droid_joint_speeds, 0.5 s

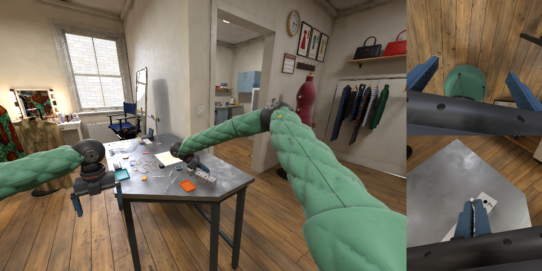R joints 115 38 -134 90 -91 108 -27, 806 -445 92, -30 -71 -64, -92 38 0, 5. L joints 90 35 -82 109 92 -98 75, 713 54 132, 0 0 -100, 0 -100 0, 110. Torso joints 547. Camera 146 -47 533, 83 -47 -29, -49 -87 0

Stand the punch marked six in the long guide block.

[-0.05, -0.01, 0.00, -0.02, -0.02, -0.03, 0.02, 1.00, 0.00, 0.00, 0.00, 0.00, 0.00, 0.00, 0.00, 0.00, 0.000]
